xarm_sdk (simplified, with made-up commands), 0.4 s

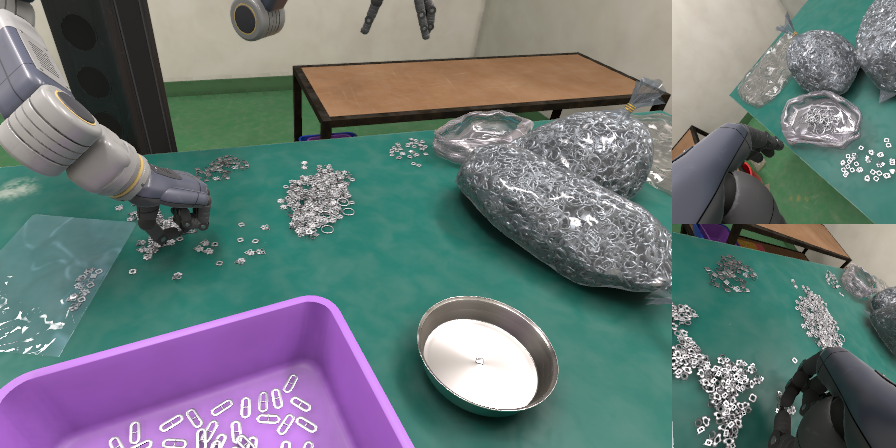R 149 -370 27, 0 0 -100, 60 80 0, 0, tips 18 36 106, 19 56 107, 6 44 65, -10 41 58, -21 41 52. L 426 89 214, 0 0 -100, -100 0 0, 96, tips 15 12 123, 21 -106 124, 4 -106 125, -13 -107 122, -28 -104 102. Camera 410 -833 438, -7 79 -61, 99 12 4
right.set_servo_cartesian([149.0, -369.7, 26.8, -179.8, 0.1, 143.4])
right.set_gripper_position(0)
right.move_thumb(17.9, 36.4, 106.2)
right.move_index(18.9, 56.4, 107.3)
right.move_middle(6.3, 44.1, 65.0)
right.move_ring(-9.8, 41.3, 57.8)
right.move_little(-21.3, 40.9, 52.3)
left.set_servo_cartesian([426.2, 88.5, 213.7, 179.9, 0.1, -90.0])
left.set_gripper_position(850)
left.move_thumb(15.0, 12.0, 123.1)
left.move_index(21.1, -105.7, 124.2)
left.move_middle(4.0, -106.2, 125.3)
left.move_ring(-12.6, -106.9, 121.5)
left.move_little(-28.2, -104.4, 102.2)

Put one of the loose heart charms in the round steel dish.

right.set_servo_cartesian([232.8, -350.1, 58.3, -179.7, -0.1, 128.3])
right.set_gripper_position(1)
right.move_thumb(18.3, 39.4, 104.5)
right.move_index(19.4, 53.2, 105.9)
right.move_middle(6.3, 44.1, 65.4)
right.move_ring(-10.6, 42.0, 57.2)
right.move_little(-21.0, 41.0, 52.2)
left.set_servo_cartesian([426.4, 88.7, 213.5, 180.0, 0.1, -90.1])
